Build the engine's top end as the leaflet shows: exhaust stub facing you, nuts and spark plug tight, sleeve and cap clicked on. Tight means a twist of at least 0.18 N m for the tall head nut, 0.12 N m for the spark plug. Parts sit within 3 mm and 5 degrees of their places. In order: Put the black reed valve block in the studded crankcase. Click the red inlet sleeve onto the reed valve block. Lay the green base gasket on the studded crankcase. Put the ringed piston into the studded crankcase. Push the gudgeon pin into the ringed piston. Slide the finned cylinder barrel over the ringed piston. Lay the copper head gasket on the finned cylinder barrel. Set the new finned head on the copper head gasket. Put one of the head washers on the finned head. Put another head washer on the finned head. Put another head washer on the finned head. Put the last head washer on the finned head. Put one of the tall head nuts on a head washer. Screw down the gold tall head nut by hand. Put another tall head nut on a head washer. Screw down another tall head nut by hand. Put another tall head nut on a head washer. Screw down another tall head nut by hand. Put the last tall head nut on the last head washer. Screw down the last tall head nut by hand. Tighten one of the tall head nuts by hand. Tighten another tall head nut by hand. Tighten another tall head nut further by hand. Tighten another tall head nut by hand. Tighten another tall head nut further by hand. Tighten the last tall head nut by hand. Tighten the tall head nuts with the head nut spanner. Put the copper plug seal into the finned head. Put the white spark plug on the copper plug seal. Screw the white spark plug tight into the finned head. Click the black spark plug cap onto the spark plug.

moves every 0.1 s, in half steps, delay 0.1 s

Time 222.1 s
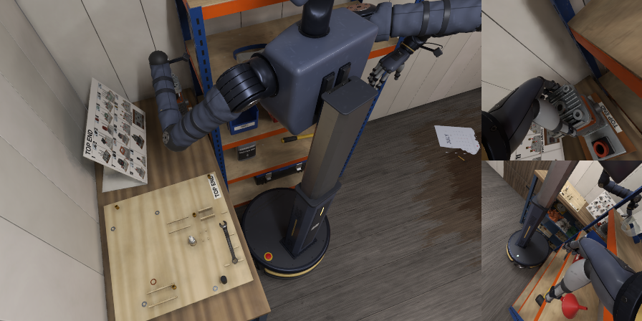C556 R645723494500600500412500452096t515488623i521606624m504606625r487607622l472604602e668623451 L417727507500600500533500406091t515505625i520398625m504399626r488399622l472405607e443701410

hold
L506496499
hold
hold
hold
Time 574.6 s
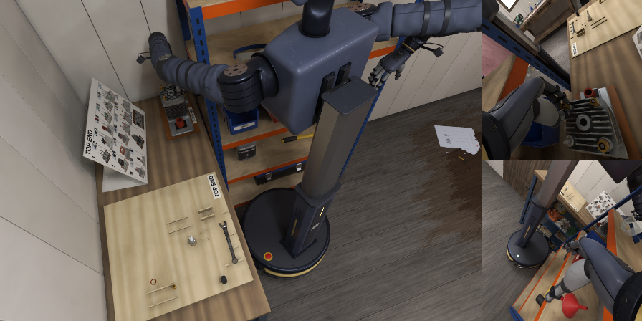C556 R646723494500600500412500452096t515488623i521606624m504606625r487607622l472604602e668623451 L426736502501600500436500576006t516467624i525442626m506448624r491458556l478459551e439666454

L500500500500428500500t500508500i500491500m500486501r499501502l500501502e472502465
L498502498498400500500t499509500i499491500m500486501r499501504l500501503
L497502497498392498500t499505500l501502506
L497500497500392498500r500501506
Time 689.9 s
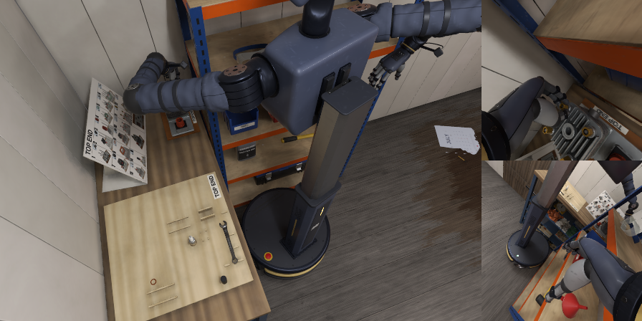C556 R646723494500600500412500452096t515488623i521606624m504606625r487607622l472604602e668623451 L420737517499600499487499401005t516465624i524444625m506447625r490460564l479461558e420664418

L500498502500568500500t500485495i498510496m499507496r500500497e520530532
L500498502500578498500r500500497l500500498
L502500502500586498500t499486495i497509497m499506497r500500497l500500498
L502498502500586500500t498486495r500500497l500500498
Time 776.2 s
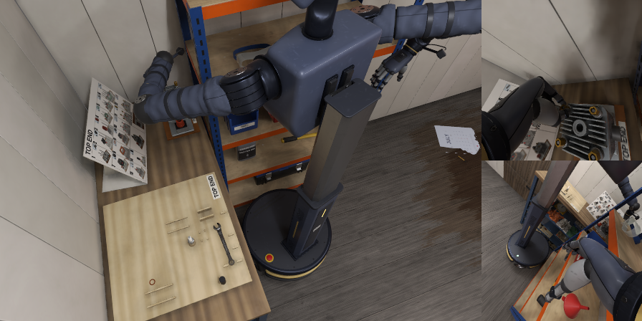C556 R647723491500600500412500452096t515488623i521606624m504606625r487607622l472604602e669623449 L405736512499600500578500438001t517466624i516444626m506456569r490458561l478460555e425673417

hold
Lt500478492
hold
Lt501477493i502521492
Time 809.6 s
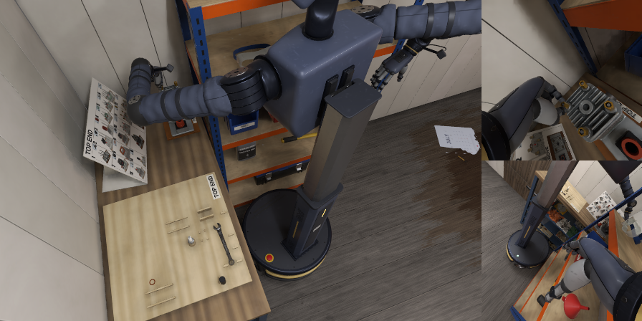C556 R647723491500600500412500452096t515488623i521606624m504606625r487607622l472604602e669623449 L405736511500600500506500400000t510459622i516438625m506455562r490457556l478458550e423669412

Lt501500499i500495500
Lt501505500i500494500m500500501r500500501l500500501
Lt502514502i499493501m500501505r500502504l500502503
Lt503514502i499496500m500502507r500501503l501503504
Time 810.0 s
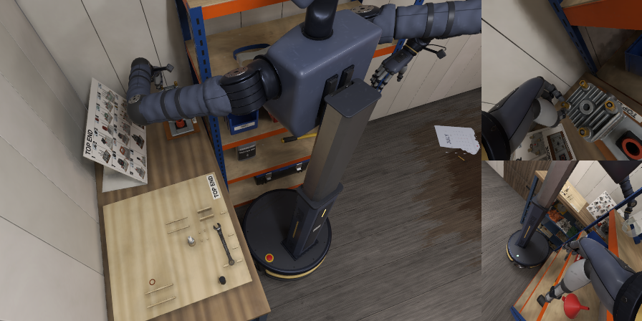C556 R647723491500600500412500452096t515488623i521606624m504606625r487607622l472604602e669623449 L404737511500600500506500400003t511462621i516433625m506455562r490457556l478458551e423669412

Lt503509502i500501500m500502508r500502506l500501504
Li500502500m500500506l500500502
Lm500500502r500500504l500500502
Lm500500502r500500502
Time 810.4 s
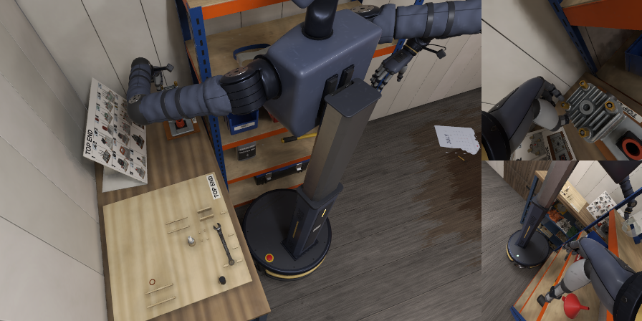C556 R647723491500600500412500452096t515488623i521606624m504606625r487607622l472604602e669623449 L404737511500600500506500400017t514475624i516430625m506457571r490460562l478460555e423669412

Lm500500502r500500502l500500502
Lr500500502
Ll500500502
Lr500500501
Ll501500501
L500498502500504500500l501500501
L499496506500516500500
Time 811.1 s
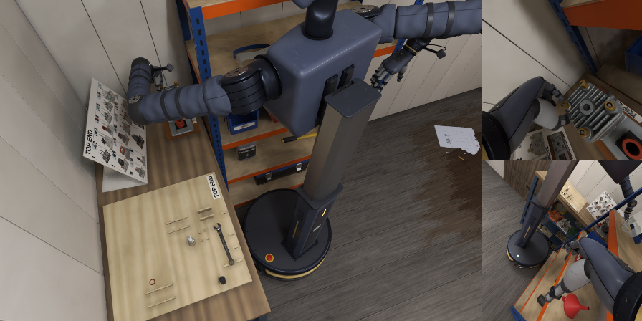C556 R647723491500600500412500452096t515488623i521606624m504606625r487607622l472604602e669623449 L404737511500600500506500400017t515476624i515430625m506457574r490460566l478460559e423669412

L498496511500528500500
L498498511502530500500
L501498506502524500500
L502498501500514500500
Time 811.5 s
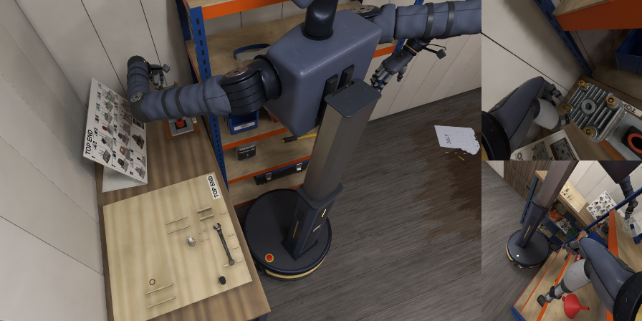C556 R647723491500600500412500452096t515488623i521606624m504606625r487607622l472604602e669623449 L404736513500600500490500401017t515476624i515430625m506457574r490460566l479460559e424670416

hold
hold
hold
hold
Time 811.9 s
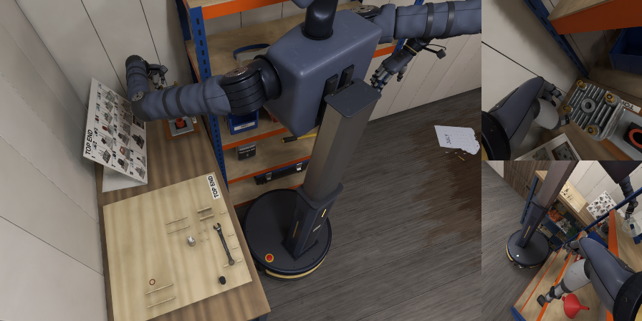C556 R647723491500600500412500452096t515488623i521606624m504606625r487607622l472604602e669623449 L404736513500600500483500401017t515475624i515430625m506457574r490460566l479460559e424670417

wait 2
Lt500496500i499505500
L500500500
Lt500496500i500505500
Lt500497500i500506500
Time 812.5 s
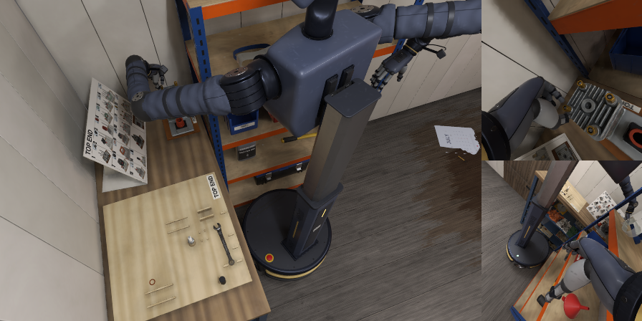C556 R647723491500600500412500452096t515488623i521606624m504606625r487607622l472604602e669623449 L404736513500600500484500401012t515472624i515434626m506457574r490460566l479460559e424670417

Lt500497500i500506500
Lt500497500i501506500
Lt500501500i501506500
Li501506500
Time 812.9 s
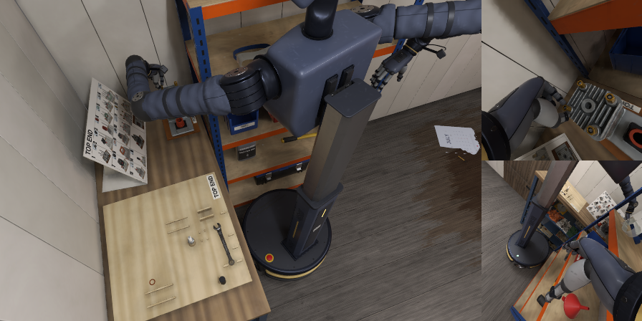C556 R647723491500600500412500452096t515488623i521606624m504606625r487607622l472604602e669623449 L404736513500600500484500401006t515470624i516441626m506457574r490460566l479460559e424670417

Li500506500
Lt500499500
Lt501490498i502509496m500500499r500500499l500500499
Lt502482495i503517492m500500497r500500497l500500497
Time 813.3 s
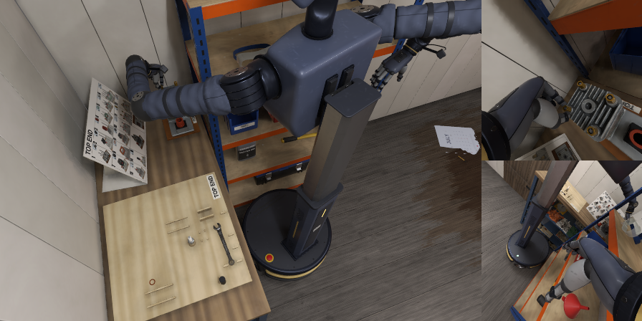C556 R647723491500600500412500452096t515488623i521606624m504606625r487607622l472604602e669623449 L405736513500600500484500401005t515471624i516446626m506457574r490460566l479460559e424670417

Lt502477492i504522489
Lm500500497r500500497l501500498
Lt502478492m500500497r500500497l501499498
Lm500500497r500500497l501499498
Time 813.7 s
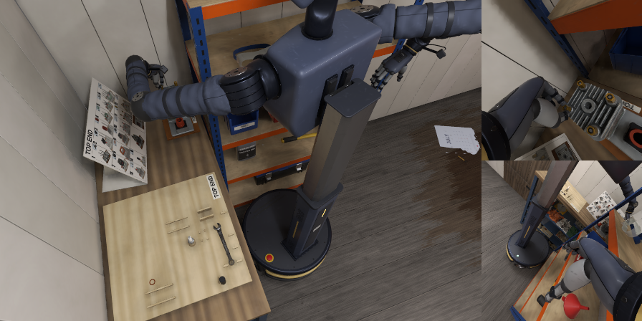C556 R647723491500600500412500452096t515488623i521606624m504606625r487607622l472604602e669623449 L404736513500600500484500401002t515468624i517446625m506457570r490460563l479460556e424670417

Li503522489m500500497r500500497l500500498
Lm500500497r500500497l500500498
hold
Lt503478493m500500497r500499498l500499498
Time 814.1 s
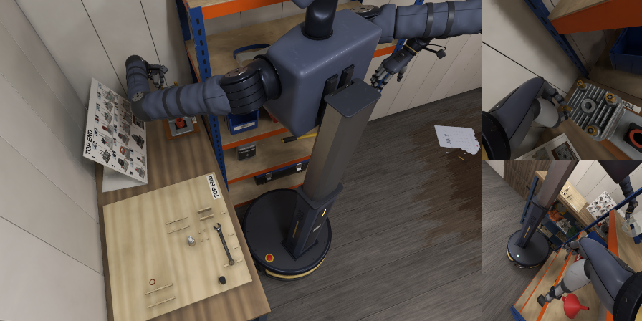C556 R647723491500600500412500452096t515488623i521606624m504606625r487607622l472604602e669623449 L404736513500600500484500401002t514468624i517447625m506457566r490460559l479460553e424670417

hold
hold
Lt504478492i503522490m500499499r499499498l500499499
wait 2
L500500500500510500500
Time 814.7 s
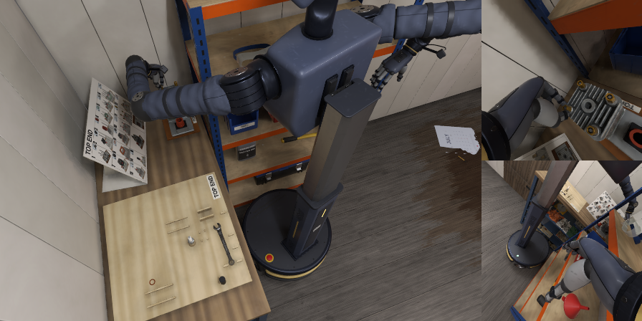C556 R647723491500600500412500452096t515488623i521606624m504606625r487607622l472604602e669623449 L404736513500600500484500401002t514468624i517446626m506456563r490458556l478458551e424670417

L500500500500520500500
L500500500500522500500
L500500500500522500500
L500500500500514500500
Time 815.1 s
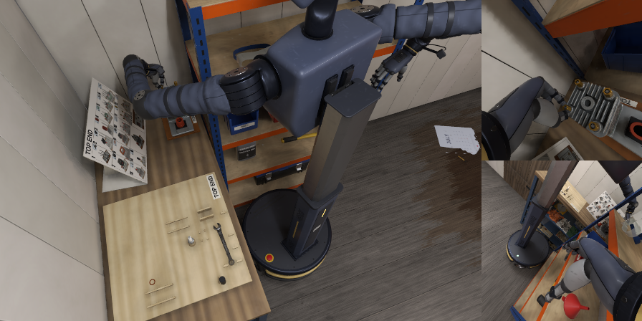C556 R647723491500600500412500452096t515488623i521606624m504606625r487607622l472604602e669623449 L404736513500600500471500404002t515468624i517446626m506456563r490458556l478458551e425671420

hold
hold
hold
L500500500500510500500
L502500500500520500500
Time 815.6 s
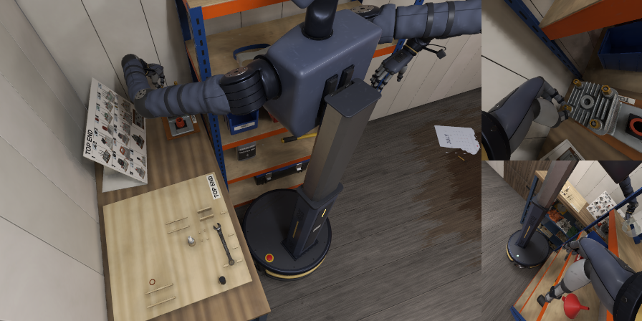C556 R647723491500600500412500452096t515488623i521606624m504606625r487607622l472604602e669623449 L404736513500600500467500406002t515468624i517446626m506456563r490458556l478458551e426671421

L502500500500522500500
L500500500500522500500
L500500500500514500500
hold
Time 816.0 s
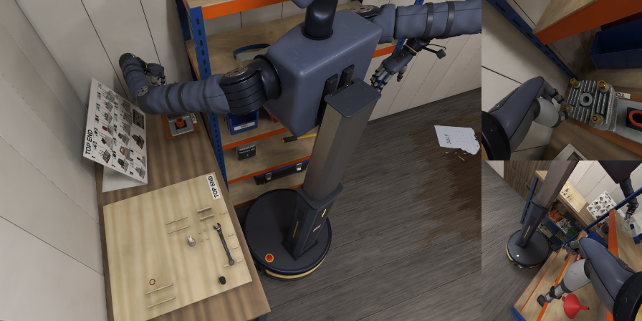C556 R647723491500600500412500452096t515488623i521606624m504606625r487607622l472604602e669623449 L405736513500600501453501412002t516468624i517446626m506456563r490458556l478458551e427672426

hold
L500500500
L500500500500502500500
L500500500500510500500
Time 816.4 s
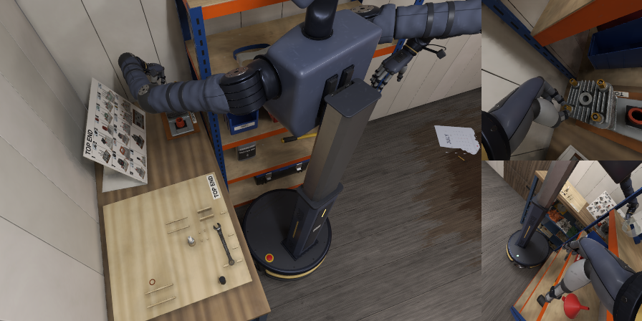C556 R647723491500600500412500452096t515488623i521606624m504606625r487607622l472604602e669623449 L405736513500600501451501413002t516468624i517446626m506456563r490458556l478458551e427672426

L502500500500520500500
L502500501500524500500
L500500502498520500500
L500500500498512500500
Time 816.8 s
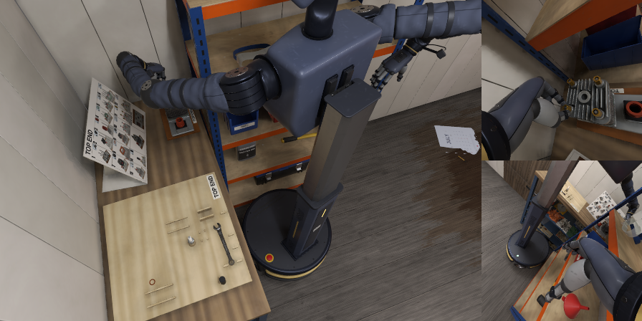C556 R647723491500600500412500452096t515488623i521606624m504606625r487607622l472604602e669623449 L405736513500600501439501421002t516468624i517446626m506456563r490458556l478458551e429671431

hold
hold
Lt501485495i502516493r500499500
Lt500495499i500505499
L500500500t500501500i501499500r500501500
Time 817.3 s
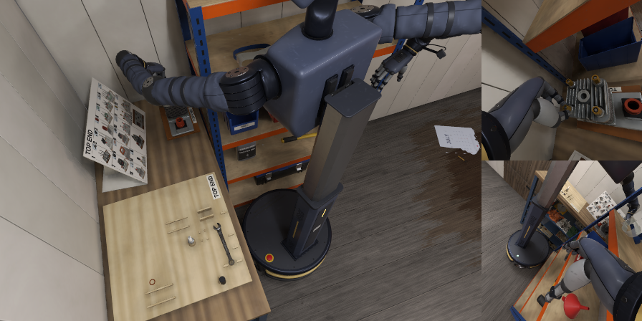C556 R647723491500600500412500452096t515488623i521606624m504606625r487607622l472604602e669623449 L405736513500600500436500423003t516469624i516445626m506456563r490458556l478458551e430670434

Lt500502500i500498500r500501500
L500500500t500503500i500497500
Lt501504500i500495500m500500501
Lt500510500i499487500m500501505r500501502l500500503
Lt500506500i499488499m500501504r500501506l501502505
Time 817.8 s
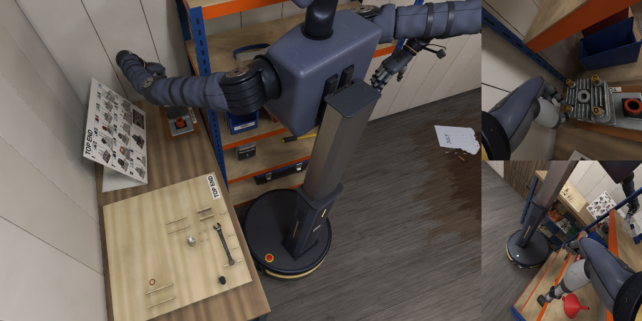C556 R647723491500600500412500452096t515488623i521606624m504606625r487607622l472604602e669623449 L405736513500600500436500423008t516472624i516442626m506455564r490459556l478458551e430670434

Lt499501500i499492499m500502505r500501505l501503504
Lm500500506l501502504
Lr500500502l500500503
Lm500499503r500500502
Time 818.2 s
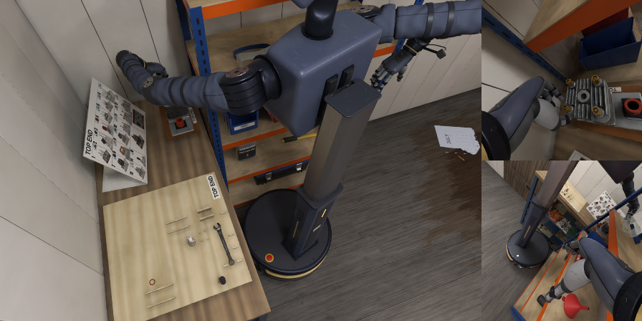C556 R647723491500600500412500452096t515488623i521606624m504606625r487607622l472604602e669623449 L405736513500600500436500423018t515477624i515430625m506457570r490460562l479461556e430670434

Lm500500502r500500502l500500502
Lr500500502
Lm500500501r500500502
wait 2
L499502494
L496504491500494500500
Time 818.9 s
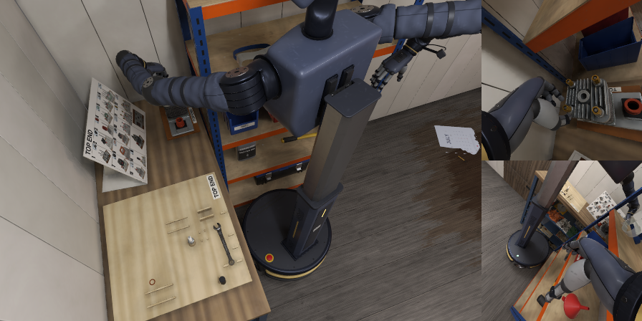C556 R647723491500600500412500452096t515488623i521606624m504606625r487607622l472604602e669623449 L405736513500600500436500423018t515476624i515430625m506457574r490460566l479461559e430670434

L496504493500466500500e479504443
L499500496500434500500
L501500496500422500500
L502498500502428500500
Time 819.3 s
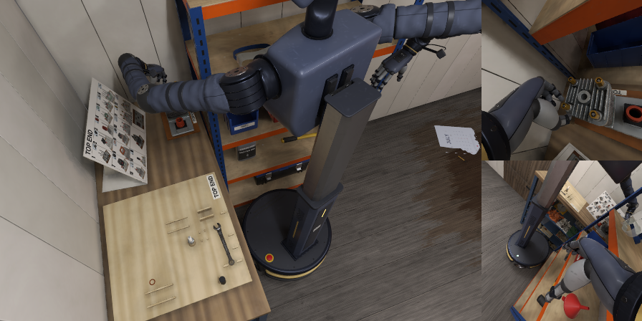C556 R647723492500600500412500452096t515488623i521606624m504606625r487607622l472604602e669623449 L404737512500600499458499409018t515476624i515430625m506457574r490460566l479461559e426671423

L502500501502434500500
L502500501502434500500
L503500503502432500500e501512477
L502500501500432500500e515540486
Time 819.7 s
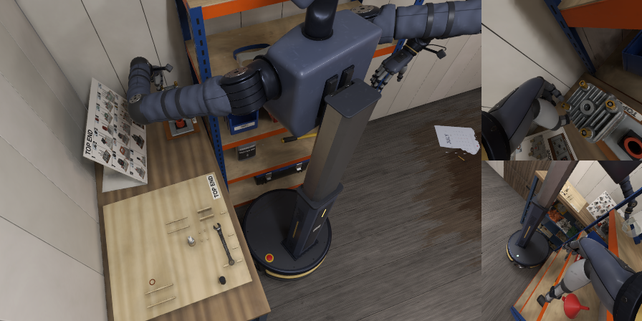C556 R647723491500600500412500452096t515488623i521606624m504606625r487607622l472604602e669623449 L404736512500600500509500400018t515476624i515430625m506457574r490460566l479461559e423669413

L502500500500428500500e526558498
L500500500500414500500e540574515
L498500500500398500500
R500500502 L498502500500390500500
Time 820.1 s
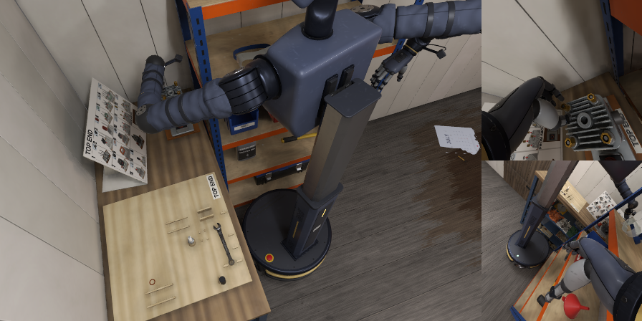C556 R647723491500600500412500452096t515488623i521606624m504606625r487607622l472604602e669623449 L405736512500600500560500420018t515476624i515430625m506457574r490460566l479461559e428680412

L498500500499396502500
L502502500498434500500
L502500500498476500500
hold
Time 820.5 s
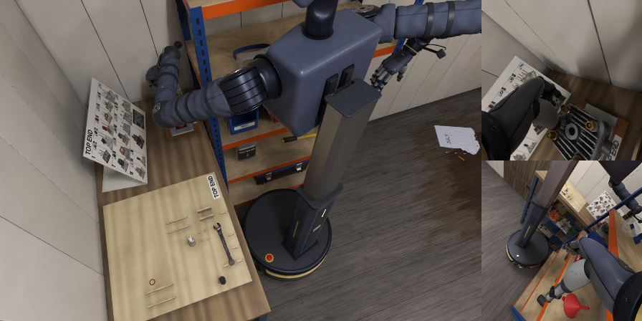C556 R647723492500600500412500452096t515488623i521606624m504606625r487607622l472604602e669623449 L405736512500600501597501475018t515476624i515430625m506457574r490460566l479461559e436687424

hold
hold
hold
hold
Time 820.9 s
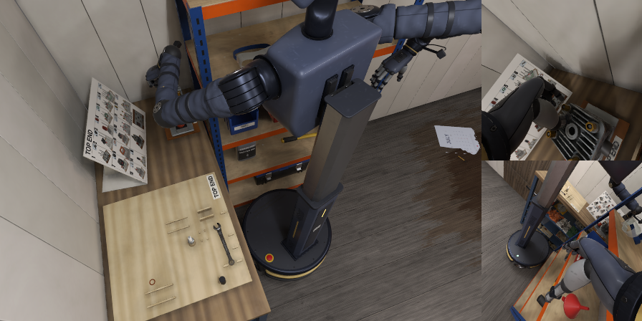C556 R647723491500600500412500452096t515488623i521606624m504606625r487607622l472604602e669623449 L404736512499600501597501477018t515476624i515430625m506457574r490460566l479461559e436687425

L500500500
hold
hold
hold
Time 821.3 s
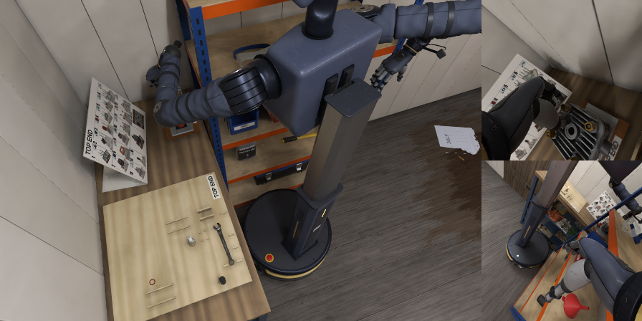C556 R647723491500600500412500452096t515488623i521606624m504606625r487607622l472604602e669623449 L405736512500600500597501477018t515476624i515430625m506457574r490460566l479461559e436687425

hold
hold
Lt500495500i500504500
hold
Lt500495500i500504500
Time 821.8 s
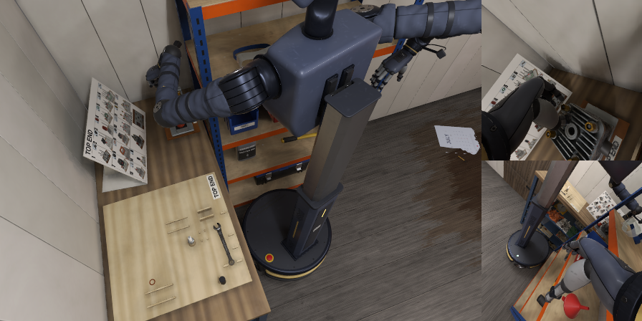C556 R647723491500600500412500452096t515488623i521606624m504606625r487607622l472604602e669623449 L405736512500600500597500477016t515475624i515431625m506457574r490460566l479461559e436687425

Lt500496500i500504500
Lt500496500i500504500
Lt500496500i500504500
Lt500496500i500504500
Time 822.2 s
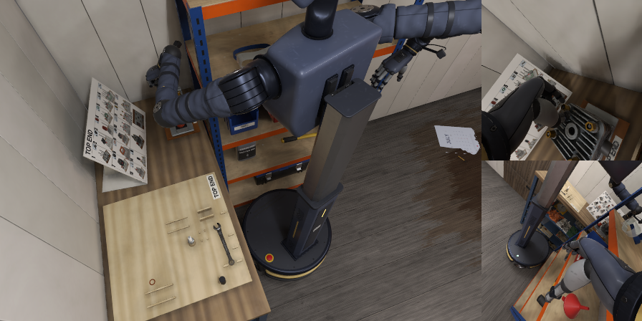C556 R647723491500600500412500452096t515488623i521606624m504606625r487607622l472604602e669623449 L405736512500600500597500477007t515469624i516436625m506457574r490460566l479461559e436687425

Lt499496500i500504500
Lt499500500i500504500
Li501505500
Lt501493498i501505498
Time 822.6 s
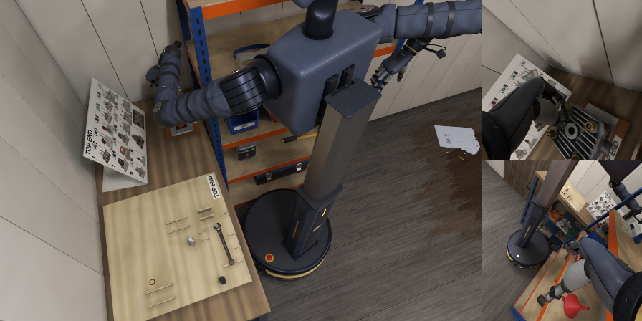C556 R647723491500600500412500452096t515488623i521606624m504606625r487607622l472604602e669623449 L405736512500600500597500477003t515467625i516440626m506457574r490460566l479461559e436687425

Lt502481494i503515494m500500498r500499498l500500498
Lt503470488i504524488m500500497r500500497
Lt504468485i505527486m500500497r500500497l501500497
Lt503471486m500500497r500500497
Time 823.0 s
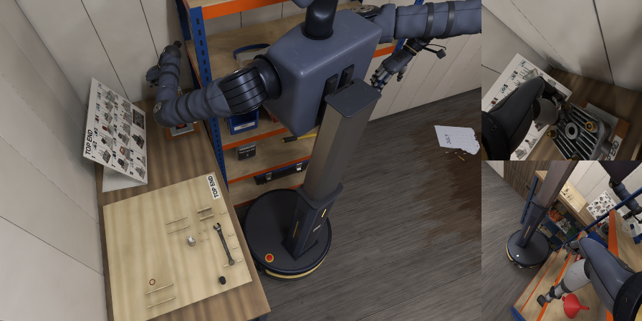C556 R647723491500600500412500452096t515488623i521606624m504606625r487607622l472604602e669623449 L405736512500600500597500477000t515463624i518444625m506457572r490460563l478461557e436687425

Lm500500497r500500497l501499498
Lt504471486m500500497r500500497l500499498
Li505526487m500500497r500500497l500500498
Lm500500497r500499497l500500498
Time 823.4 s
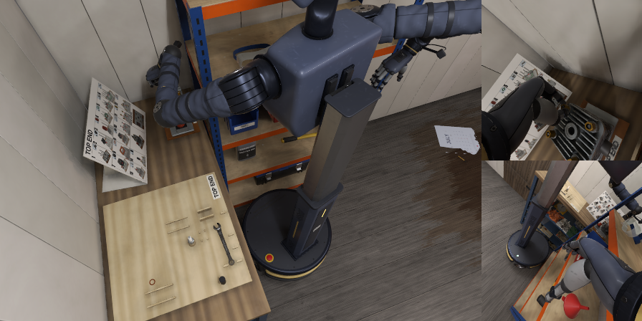C556 R647723491500600500412500452096t515488623i521606624m504606625r487607622l472604602e669623449 L405736512500600500597500477000t515464624i516443625m507456568r490460560l479460554e436687425

hold
Lm500500497r500499498l500499498
hold
hold
Lm500499498r499499499l500499499
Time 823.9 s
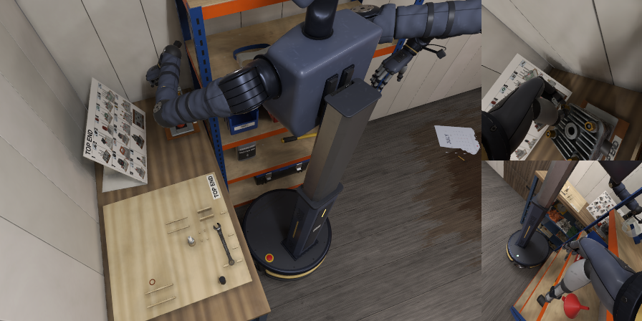C556 R647723491500600500412500452096t515488623i521606624m504606625r487607622l472604602e669623449 L405736512500600500597501477000t515464624i516443625m507456564r490459557l478459552e436687425

L500500500500506500500
L498500500500520500500
L498500499500532500500
L498500499500534500500
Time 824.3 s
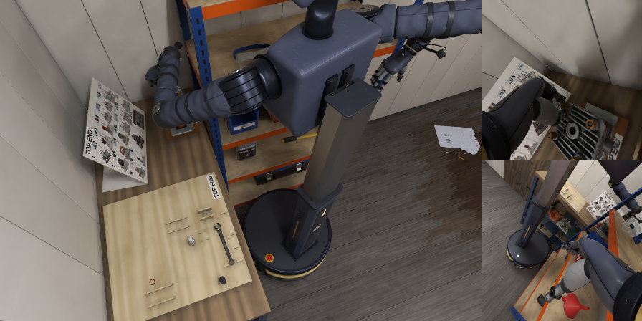C556 R647723491500600500412500452096t515488623i521606624m504606625r487607622l472604602e669623449 L405736512499600500595501468000t515464624i516443625m507455563r490458556l478458551e435687423

L498500500500528500500
hold
L500500500500504500500
hold
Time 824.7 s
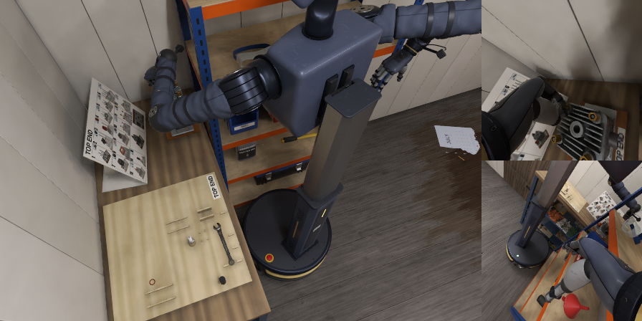C556 R647723491500600500412500452096t515488623i521606624m504606625r487607622l472604602e669623449 L405736512499600500588501453000t517464624i516444625m507455563r489458556l478458551e433686419

hold
hold
hold
hold
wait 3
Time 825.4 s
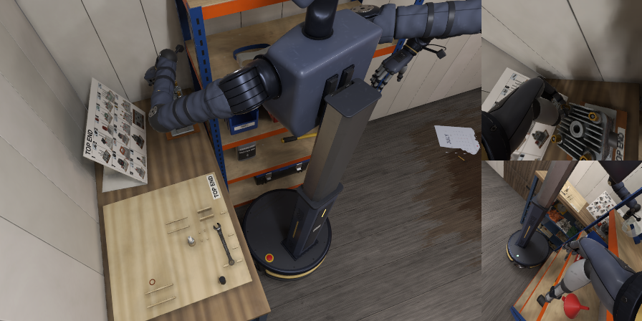C556 R647723491500600500412500452096t515488623i521606624m504606625r487607622l472604602e669623449 L405736512499600500588501453000t517464624i516443625m507455563r489458556l478458551e433686419

hold
hold
hold
Lt502469486i505528486r500499500
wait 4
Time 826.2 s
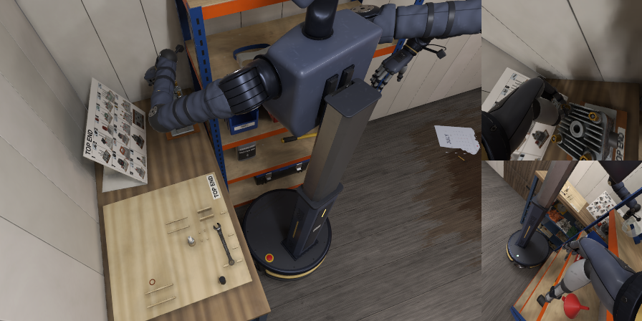C556 R647723491500600500412500452096t515488623i521606624m504606625r487607622l472604602e669623449 L405736512499600500588501453000t516464624i517443625m507455563r489457556l478458551e433686419

hold
hold
hold
hold
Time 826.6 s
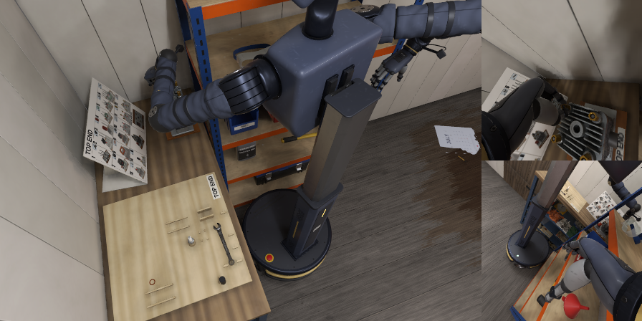C556 R647723491500600500412500452096t515488623i521606624m504606625r487607622l472604602e669623449 L405736512499600500588501453000t516464624i517443625m507455563r489457556l478458551e433686419

hold
hold
hold
hold
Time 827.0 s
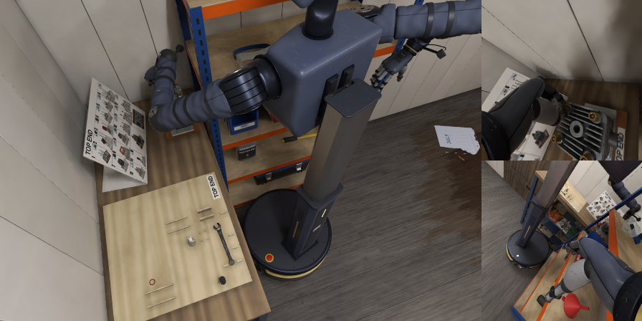C556 R647723491500600500412500452096t515488623i521606624m504606625r487607622l472604602e669623449 L405736512499600500588501453000t516464624i517443625m507455563r489457556l478458551e433686419

hold
hold
hold
hold
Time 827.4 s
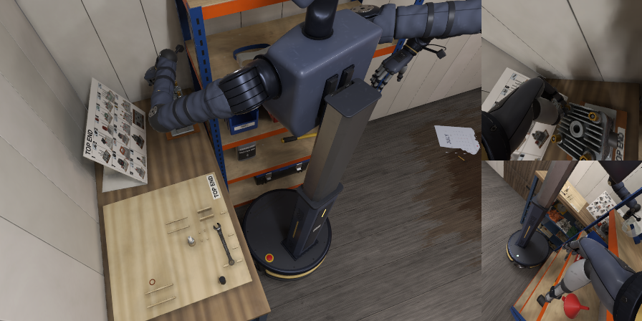C556 R647723491500600500412500452096t515488623i521606624m504606625r487607622l472604602e669623449 L405736512499600500588501453000t515462624i517445624m507455563r489457556l478458551e433686419

hold
hold
hold
hold
